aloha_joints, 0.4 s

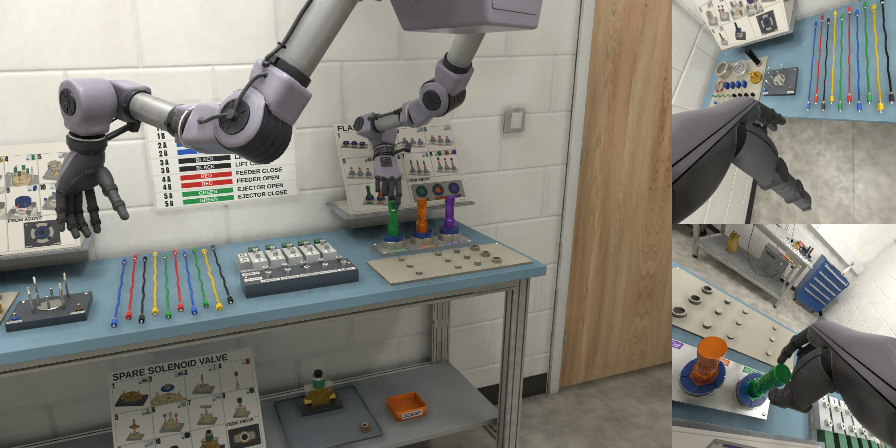R joints 27 18 47 38 -107 -145, 403 -390 1008, 1 1 -100, -68 73 0, 22, tips 15 21 124, 23 72 125, 5 43 74, -11 40 66, -27 38 59. L joints 17 27 85 26 -87 3, 492 451 1140, -37 -5 -93, -93 -7 37, 96, tips 15 12 123, 26 -105 124, 5 -106 125, -16 -106 122, -40 -102 103. Torso joints 780. Base. Camera -441 945 1402, 60 -75 -28, -79 -61 -3
[0.305, 0.468, 1.478, 0.460, -1.524, 0.045, 1.00, 0.015, 0.012, 0.123, 0.026, -0.105, 0.124, 0.005, -0.106, 0.125, -0.016, -0.106, 0.122, -0.040, -0.102, 0.103, 0.476, 0.318, 0.828, 0.665, -1.866, -2.532, 0.23, 0.015, 0.021, 0.124, 0.023, 0.072, 0.125, 0.005, 0.043, 0.074, -0.011, 0.040, 0.066, -0.027, 0.038, 0.059, 0.780, 0.000, 0.000, 0.000]

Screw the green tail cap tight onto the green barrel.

[0.305, 0.468, 1.478, 0.462, -1.524, 0.046, 1.00, 0.015, 0.012, 0.123, 0.026, -0.105, 0.124, 0.005, -0.106, 0.125, -0.016, -0.106, 0.122, -0.040, -0.102, 0.103, 0.524, 0.236, 0.752, 0.390, -1.921, -2.860, 0.23, 0.015, 0.021, 0.124, 0.023, 0.072, 0.125, 0.005, 0.043, 0.074, -0.012, 0.041, 0.066, -0.027, 0.038, 0.059, 0.780, 0.000, 0.000, 0.000]
